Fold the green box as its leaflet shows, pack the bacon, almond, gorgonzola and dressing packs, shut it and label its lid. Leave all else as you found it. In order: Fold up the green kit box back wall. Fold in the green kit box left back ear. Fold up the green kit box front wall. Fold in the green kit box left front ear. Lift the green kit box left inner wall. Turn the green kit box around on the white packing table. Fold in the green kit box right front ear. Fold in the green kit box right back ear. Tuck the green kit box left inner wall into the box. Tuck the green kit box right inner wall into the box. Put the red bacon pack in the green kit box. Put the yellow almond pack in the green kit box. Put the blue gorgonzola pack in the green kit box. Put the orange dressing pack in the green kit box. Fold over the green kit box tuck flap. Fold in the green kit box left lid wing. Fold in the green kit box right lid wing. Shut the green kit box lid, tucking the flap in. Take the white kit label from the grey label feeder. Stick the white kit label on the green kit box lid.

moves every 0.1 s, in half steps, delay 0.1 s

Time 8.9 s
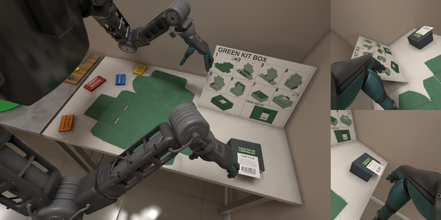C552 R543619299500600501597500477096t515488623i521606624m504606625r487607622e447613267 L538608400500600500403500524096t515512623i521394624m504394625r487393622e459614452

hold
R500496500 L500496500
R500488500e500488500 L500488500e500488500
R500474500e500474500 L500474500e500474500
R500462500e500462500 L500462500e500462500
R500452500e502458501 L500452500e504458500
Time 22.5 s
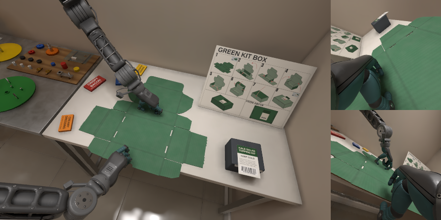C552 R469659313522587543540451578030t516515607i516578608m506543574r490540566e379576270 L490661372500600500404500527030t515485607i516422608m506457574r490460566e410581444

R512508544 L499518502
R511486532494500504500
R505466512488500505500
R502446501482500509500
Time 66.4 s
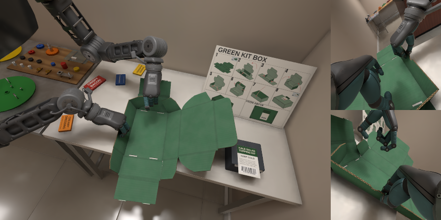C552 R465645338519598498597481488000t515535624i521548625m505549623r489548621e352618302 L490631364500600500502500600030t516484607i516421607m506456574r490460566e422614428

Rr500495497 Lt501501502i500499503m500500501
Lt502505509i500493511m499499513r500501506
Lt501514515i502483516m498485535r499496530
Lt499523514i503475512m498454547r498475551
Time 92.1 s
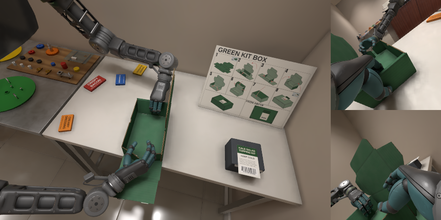C552 R487637320514512598594467490039t515520624i521573626m504574626r487574622e373613273 L497652374496599487528514595019t517466623i521431625m504433625r488431621e429609440

Lt499485495i499514496m501505498r500502500
R498506504 Lt499484494i499515496m501506498r500502500
R499488515 L496500503t499483494i500516496m500507498r500502500
R498468526496496500500t500505500i500494500m500494500r500494500e497494483 L497498501t499482493r500502500
R496458527482484491500e510482462 L497498501t499481493i500517495r500503500
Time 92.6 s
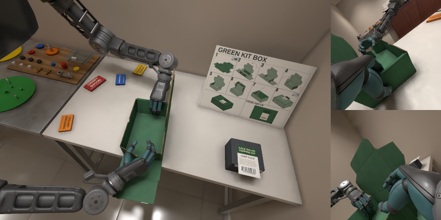C552 R486636322514512598594468491039t513520624i521573626m504573626r487573622e373613273 L496652374496599487528514595018t517466623i521432626m504434625r488434621e429609441

R493462519466472483500t502505500i500494500m500494500r501495500e526470448 L501498498t500479492i499517495m500508498
R490472515457466479500t501501500i500498500m500499500e535466448 Lt501477491i499517494m500508497r500503499
R487482518453466477500t502511497i500493498m500496498e538464452
R486486520453466477500t500502500i500499500m500499500 Lt502476490i499517495m501508497r500503499
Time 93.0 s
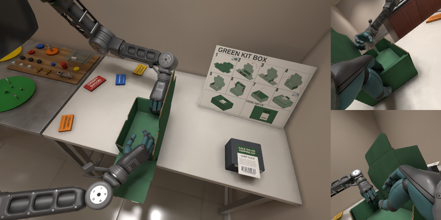C552 R484629326498536593589457518027t515525624i521567626m504567626r488567622e377608264 L496652374496599487528514595017t515466623i521434625m504434625r487435621e429609441

R484486519455464478500t500506499i500496499m500497499
R485486521455464478500t501509498i500495499m500497499
R487488527455466478500t500498500i500502500m500501500
R488488537456466476500t500495501
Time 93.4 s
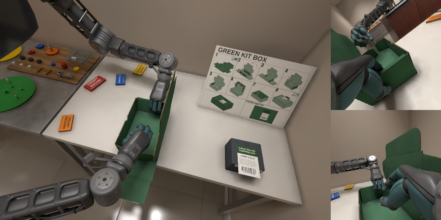C552 R480628330486565575572455553013t516535622i521561624m504564624r488567622e385600256 L496652374496599487529514595014t515464622i520435625m505436625r487437621e429609441

R489490544456466476500 Lt502477490i500517494m500508497
R491494558453466477500
R496498572453466477500
R500500589455464478500
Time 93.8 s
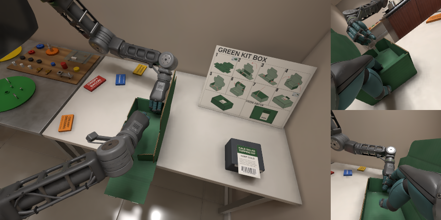C552 R478627340484588545549467581024t515528624i521566625m504566625r488567622e395594254 L496652374496599487528514595012t515464622i521436625m504437624r487437621e429609441

R503504602455466478500
R504506609455466478500e594472567
R505508607457468479500
R508516596464474482500
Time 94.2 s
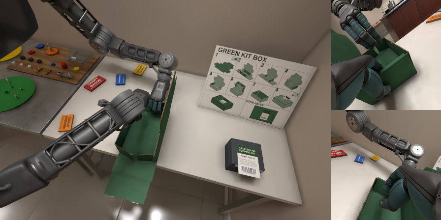C552 R478629359492599512523490597024t515528624i521566625m504566625r488567622e413589264 L496652374496599487528514595011t515463622i521437625m504437624r487437620e429609440

R512526580477482488500
R508520547487490494500
R503508517
R500500500501500498500
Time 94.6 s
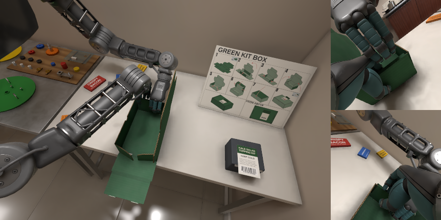C552 R480633373499600496512504599024t515528624i521566625m504566625r488567622e425586279 L496652374496599487528514595010t515463622i521437625m504437624r487438620e429609440

hold
hold
hold
R503500499
L502498501
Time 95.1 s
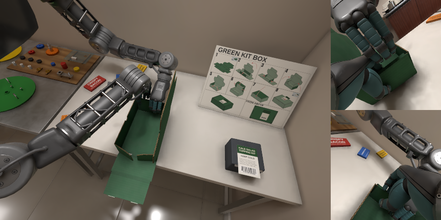C552 R480633372500600497512503599024t515528624i521566625m504566625r488567622e425586279 L496652374496599487528514595010t515463622i521437625m504438624r487438620e429609441

Lt503477491m500507498r500502500
hold
hold
Lt503478490i499516495m500508498r501502500
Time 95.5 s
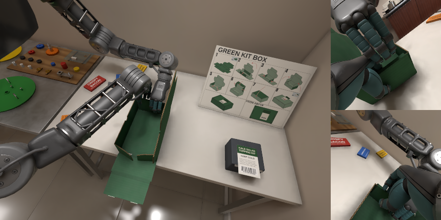C552 R481633372500600497512503599024t515528624i521566625m504566625r488567622e425586279 L496652374496599487528514595008t515461622i521438625m504438624r487438621e429609441

hold
hold
Lt503479490i499516494m500507497r500502500
hold
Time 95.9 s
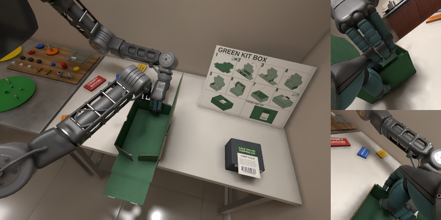C552 R481633372500600497512503599024t515528624i521566625m504566625r488567622e425586279 L496652374496599487529514595005t515460622i521440625m504440624r488440621e429609441

R497506501500508500500 L500502500
R495514502500518500500 L500504500t503478490r500502499
R494520504500516500500
R496520503500508500500
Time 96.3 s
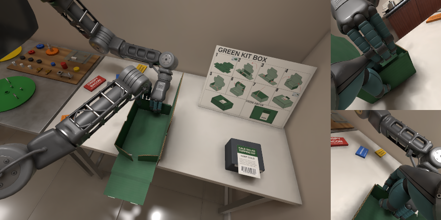C552 R480634372500600497518503598024t515528624i521566625m504566625r488567622e424587279 L497652374496599487529514595004t515459622i521440625m504441624r488441621e429609440

R500518500
R501516498
R498522495i500502501m500501501
R499526493
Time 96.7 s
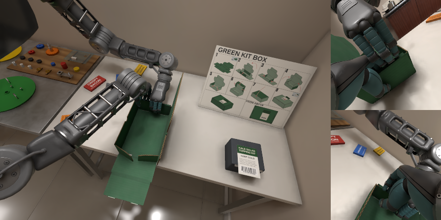C552 R480636373500600497521503598022t515528624i521564624m504565624r488567622e422588279 L496653374496599487529514595004t515459622i521440625m504441624r488441621e429609440

R497526492i501505502
Rm500504503
Ri501508502
Ri500509502m500505503
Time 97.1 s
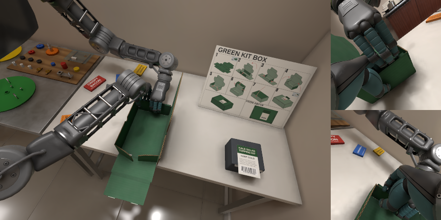C552 R480637373501600499521501598020t515527624i521562624m504564623r488567622e422589279 L496653374496599487529514595004t515459622i521440625m504440624r488441621e429609440

Ri500509502m499505503
Ri500510502m499506504
R497524492t500497500i500514502m499509504r500503500
R489500472500504500500t500488500i500525501m499516504r500510500
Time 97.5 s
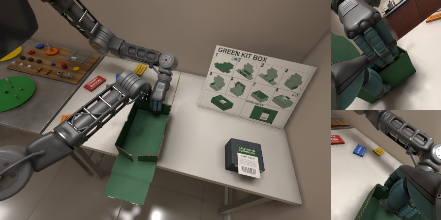C552 R480637373501600499521501598021t515527624i521562624m504564624r488567622e422589279 L496653374496599487529514595004t515459622i521440625m504440624r488441621e429609440

R477468444507508499500i500528501m499519504r500510500
R475454411522516496500i500522499m500519501r500509500
R486456386537522489500i500501499m500503498
R489476369540524487500i500491500m501496498
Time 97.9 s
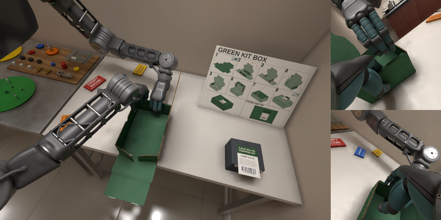C552 R477631363503600506527493596055t515517624i521589625m503583628r488577622e415590267 L497652374496599487529514595003t515459622i521440625m504440624r488440621e429609440

R490486368538524486500i500489500m500493498
R490494368533522487500i500493500
R490500368529520487500m500498500
R491512375524516487500 Lt504479490i499516494m501508497
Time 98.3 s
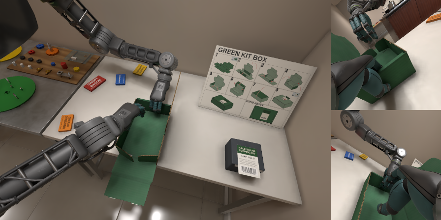C552 R475628338515594531540466585049t515515624i521580625m504579625r488579622e390589246 L496652374496599487529514595003t515459622i521440625m504440624r488440621e429609440

R491526388521514488500
R495548424518508491500
R501570467512500495500e477534524
R515560519506496496500e514538534
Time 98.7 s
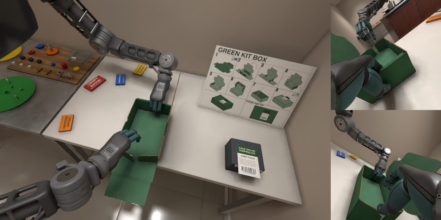C552 R474632316526586543544450574048t515515624i521579625m504578625r488579622e373588240 L496652374496599487528514595003t516459622i521440625m504441625r488441621e429609440

R533530555
R529508572498492499500
R512502575498484499500
R488502572500476500500
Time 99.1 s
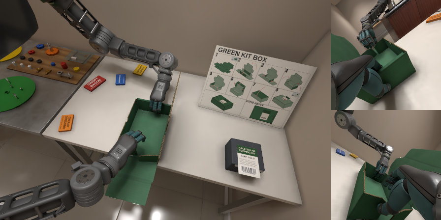C552 R479640324526585547541447574049t515515624i521579625m504578626r488579622e378595247 L496652374496599487528514595003t516459622i521440625m505441625r488441621e429609440

R471502566500472500500
R458502553500472500500
R454500538500476500500t500500501 Lt504481492i499514495m500507497
R479492514499492502500e503494495 L499498497t502491497i499506498m500503499r500501500
